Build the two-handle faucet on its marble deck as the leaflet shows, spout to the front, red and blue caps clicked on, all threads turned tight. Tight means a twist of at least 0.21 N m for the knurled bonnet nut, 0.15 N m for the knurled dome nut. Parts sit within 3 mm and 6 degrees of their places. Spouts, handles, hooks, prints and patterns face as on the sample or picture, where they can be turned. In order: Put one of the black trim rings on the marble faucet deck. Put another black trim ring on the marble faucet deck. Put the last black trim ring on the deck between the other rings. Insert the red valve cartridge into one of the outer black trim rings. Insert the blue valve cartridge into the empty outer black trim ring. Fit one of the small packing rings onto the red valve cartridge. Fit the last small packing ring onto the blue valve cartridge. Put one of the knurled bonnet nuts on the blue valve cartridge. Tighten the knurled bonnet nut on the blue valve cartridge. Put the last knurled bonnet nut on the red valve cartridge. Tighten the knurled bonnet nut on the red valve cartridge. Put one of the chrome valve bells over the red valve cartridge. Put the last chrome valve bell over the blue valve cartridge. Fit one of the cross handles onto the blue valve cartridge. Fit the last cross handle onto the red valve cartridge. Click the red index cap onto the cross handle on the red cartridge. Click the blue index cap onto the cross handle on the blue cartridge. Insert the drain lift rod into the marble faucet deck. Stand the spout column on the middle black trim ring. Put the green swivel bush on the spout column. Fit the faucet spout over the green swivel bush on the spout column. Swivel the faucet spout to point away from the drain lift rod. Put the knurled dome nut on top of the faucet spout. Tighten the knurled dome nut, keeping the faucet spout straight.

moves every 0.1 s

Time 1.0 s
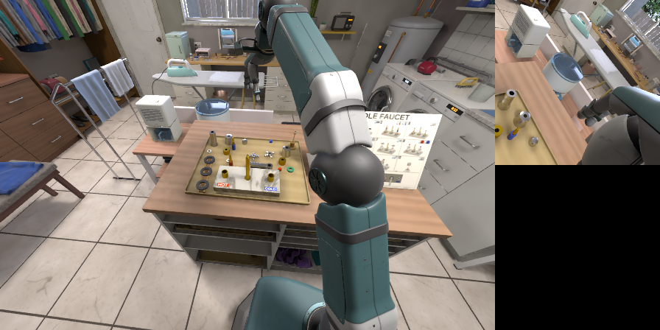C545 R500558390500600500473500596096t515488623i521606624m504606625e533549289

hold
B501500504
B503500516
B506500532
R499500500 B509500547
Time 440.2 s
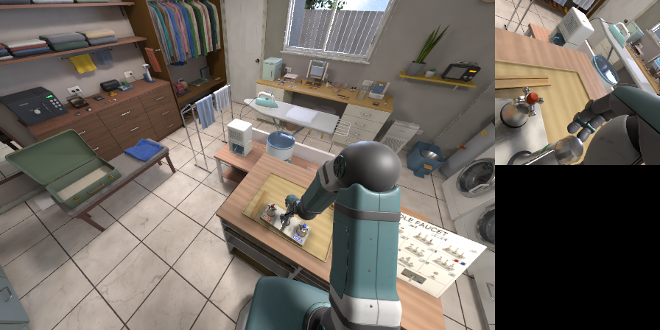C545 R551693354508600501494500600041t515519624i524575626m507575625e550556299

R498500500501487491500
R499500500501492495500
hold
hold
R500500499500500500500t500506500i500494500m500495500
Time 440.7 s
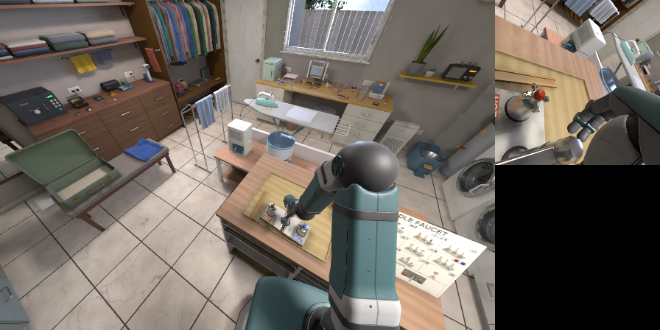C545 R551693354517599503482500598040t515519624i524575626m507574625e550556299

hold
Ri500494500m500495500
Rt500505500i500494500m500495500
Rt500504500i500494500m500495500
Rt500504500i500494500m500495500
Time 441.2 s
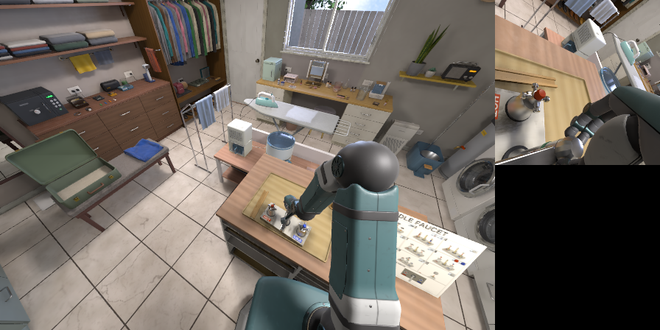C545 R551693354517599503482500598024t516527625i525565626m507566625e550556299

Rt500505500i499499500m500495500
R500500499500501501500t500507498i499495498m500497499
R500500499499505504500t502522493i498487496m499491496
R501500500499510507500t503528489i498484494m499487494
R502499500499513509500t504530488i497483494m499485493
R502499500500514509500t504526490i497485495m499488495
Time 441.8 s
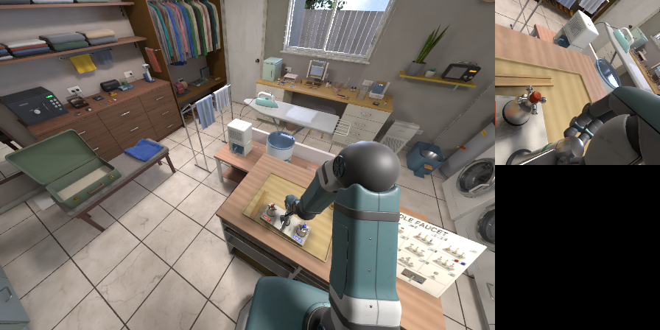C545 R550693354508600500495500600019t515530624i525564625m506565625e550556299

R502499500500514509500t504525490
R502499500500513509500m500488495
R502499500501513509500
R502499499502513509500
R502499499502513509500
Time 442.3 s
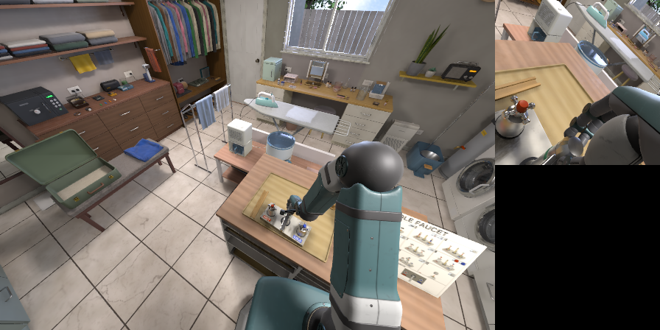C546 R551693354491600502520500598020t515530624i525564626m506565624e552556299

R501499499502512509500
R501499499502508506500
hold
Rt503528489i497484494
Rt503526490
Rt502521493i497488496m500491497
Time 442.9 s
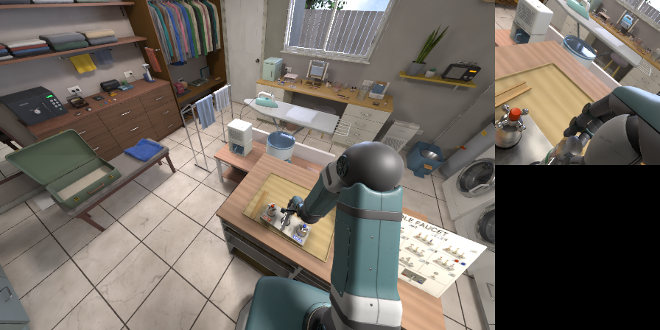C546 R551693354483598506532500595020t516530624i525564626m506564624e553557300

Rt501507498i499496499m500497499
R499499500500501501500t500499500i500501500m500501500
R500499499500502502500t500497500i500503500m500503500
R500500499501503502500t500495500i500505500m500505500
Rt500490500i500511499m500511500
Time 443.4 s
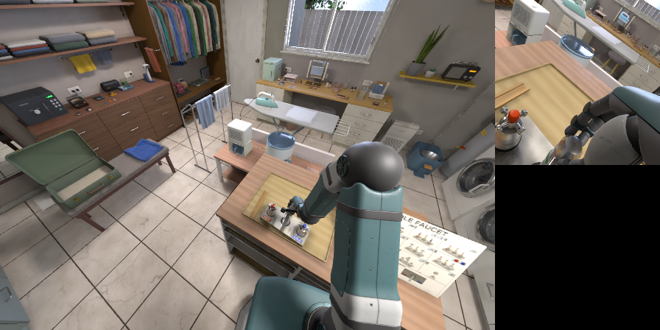C545 R551693354481598507535500594028t516525624i525569626m506568624e552557300

R500500500500501501500t500492500i499509499m500508500
Ri499505500m500504501
Rt500499500
R500500500500499499500t500499500m500500501
R499500501499494496500m500501500
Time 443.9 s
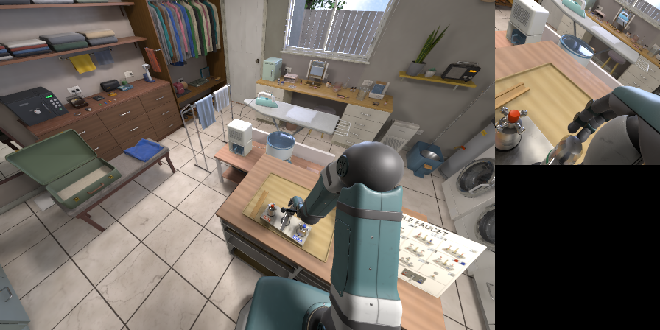C545 R551693354482598507534500594042t515519624i524575626m506575626e552557300

R498499501498490493500
R498499500497488491500
R500500500498487491500
R508500503498489491500
R516501506498492492500
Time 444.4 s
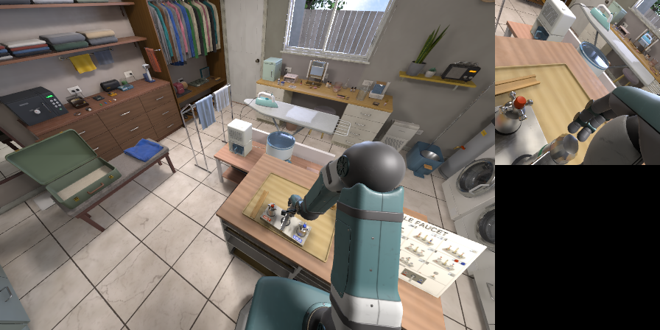C545 R554693355497600500513500599042t515518624i524575626m506576625e552556299

R513500511499496495500
R504500513500498498500
R491500505500497500500
R481500496500496500500
R478499500501495500500
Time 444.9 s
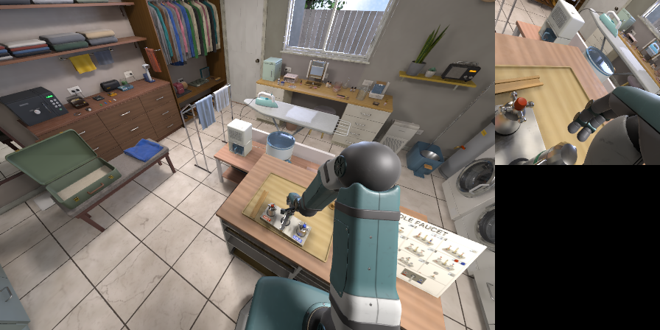C545 R551693357500600500506500600045t513516624i524575626m506576625e551557300

R478499507501495500500
R487500501t503503500
R499500490t502504500
R518500489500505500500t500502500
R532500496500509501500t499500500
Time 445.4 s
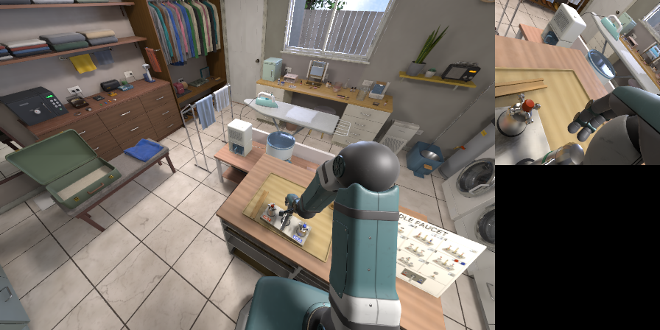C545 R552693356500600500507500600042t516519624i524575626m506576625e551557300

R525500506
R508500512
R492500504500498500500
R482500495500495500500
R478499500500494500500
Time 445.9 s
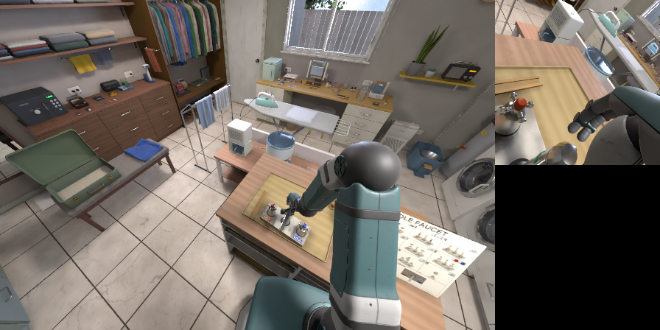C545 R551693357500600500506500600044t513516624i524575626m506576625e551557300

R479500507500495500500t504502500
R487500501500497500500
R499500490500500500500t502504500
R517500488500504500500t500502500
R530500494500508500500t499500500
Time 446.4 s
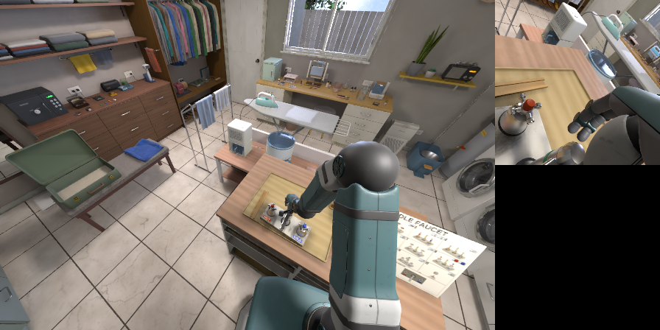C545 R551693356500600500507500600042t516519624i524575626m506576625e550557300

R523500504
R508500510
R493500505500498500500
R484500497500496500500
R481499500500495500500
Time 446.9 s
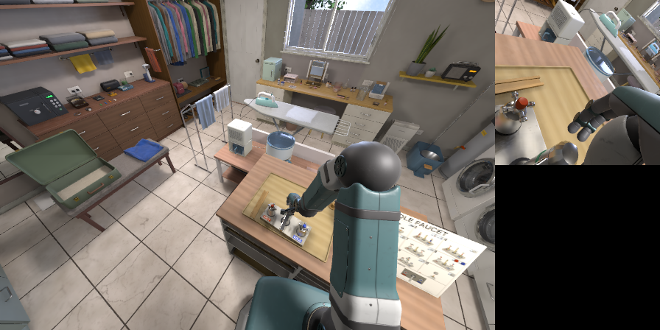C545 R551693357500600500506500600044t514517624i524575626m506576625e551557300

R481500506500495500500t502501500
R489500500t502502500
R498500490500500500500
R508499488500503500500t500501500
R513499493501504500500
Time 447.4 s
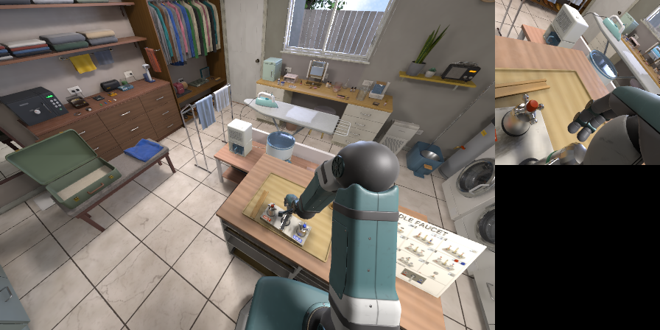C545 R549693355500600500505500600043t516518624i524575626m506576625e550556300

R509500498
hold
hold
hold
R500500500499495496500t500501500i500499500m500499500
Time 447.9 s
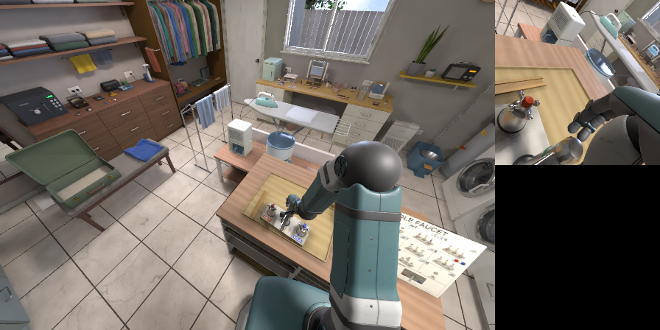C545 R551693354501600500505500600043t515518624i524575626m506576625e551556299

R499500500499489493500
R498500499500487491500
R498500499501487491500
R499500499501487491500
R499500499502487491500
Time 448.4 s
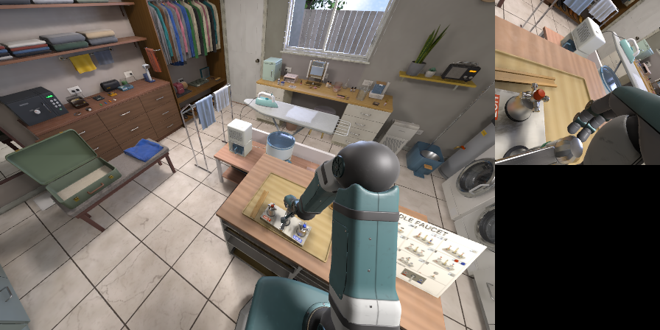C545 R551693354518598503481500598041t515519624i524574626m506575625e550556299

R498500499502487491500
R498501499502488491500
R499501500502493495500
R500500500
R500500500500500500500
hold
Rt500505500i500494500m500495500
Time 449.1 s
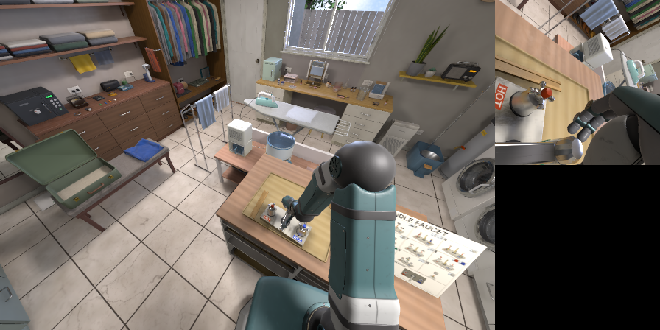C545 R550693354527596509468500595041t515519624i524574626m506575625e549557300

R500500499
Ri500494500m500495500
R499499499t500504500i500494500m500495500
Rt500504500i500494500m500495500
R500500500t500504500i500493500m500495500
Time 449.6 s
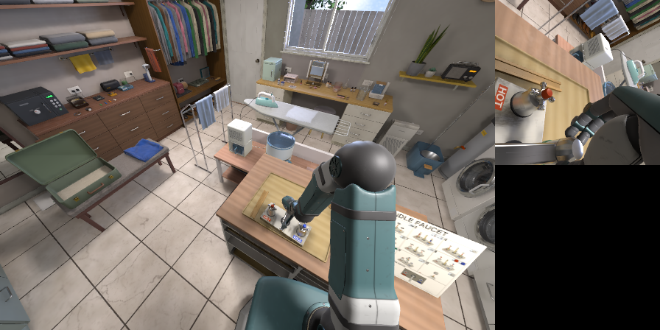C545 R550693354526596509468500595027t516525624i524566626m506567625e549556300

Rt500504500i500499499m500499500
Rt499505500m500501500
Rt500508498i499492498m500495498
R501500500499506504500t501517495i498486497m499490496
R502500501497512509500t502524491i497482495m499485494
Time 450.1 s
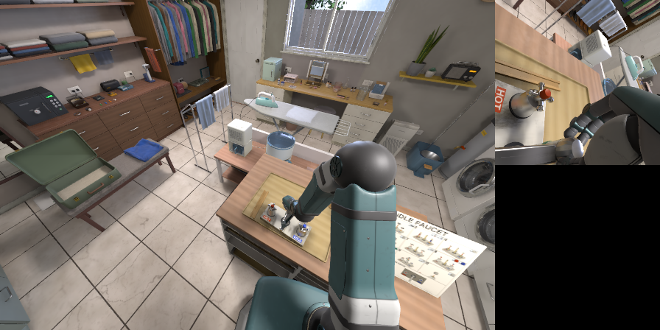C545 R550693354523597507473500596021t515529624i525564626m506565625e549556299

R502500500497514510500m499487495
R503499500498514510500t503524491m500487495
R503499500499514510500i497484495
R503500500499515510500m500486495
R503500499500515510500
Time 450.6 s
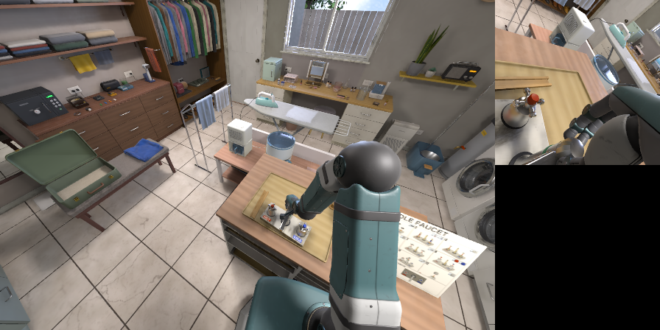C545 R550693354504600500500500600020t515529624i524563626m507565625e550556299

R503500499500515510500
R503500499501515510500
R503500498501515510500
R503500498502515510500
R502500498502514510500
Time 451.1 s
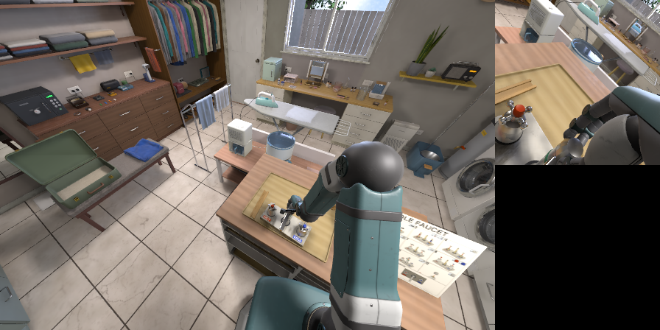C546 R551693354486599504527500596020t515529624i524563626m507565625e552557299

R502500497503514510500
R502500497503514510500
R502500498502509506500
R501500498
Rt506524492i497484494m499487496
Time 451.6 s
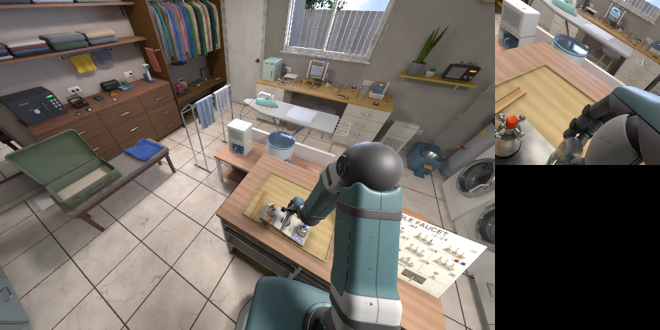C546 R551693354477597511541500591020t514529624i525563626m507565625e553557300

hold
R501500500500500500500
R500500500
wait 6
Rt505524492m499489496
R500500499500501501500t502512497i498493498m500495498
